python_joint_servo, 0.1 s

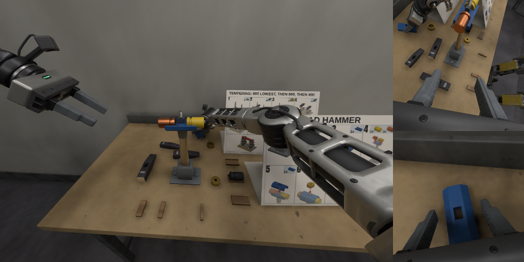R joints 85 13 -118 39 -90 32 31, 728 -164 27, 63 7 -78, 11 -99 -1, 70. L joints 75 44 -41 85 113 -100 134, 472 171 302, -5 -71 -70, -100 6 0, 55. Torso joints 330. Base. Head -12 35. Camera 126 -18 460, 80 -17 -57, -21 -98 0
right.servo_j([1.484, 0.220, -2.056, 0.676, -1.569, 0.561, 0.541])
right.gripper.move(0.070)
left.servo_j([1.316, 0.769, -0.713, 1.479, 1.969, -1.738, 2.331])
left.gripper.move(0.055)
torso.move(0.330)
base.move(0.000, 0.000, 0.000)
head.move(-0.210, 0.612)

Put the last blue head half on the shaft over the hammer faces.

right.servo_j([1.459, 0.205, -2.049, 0.640, -1.562, 0.549, 0.521])
head.move(-0.207, 0.612)
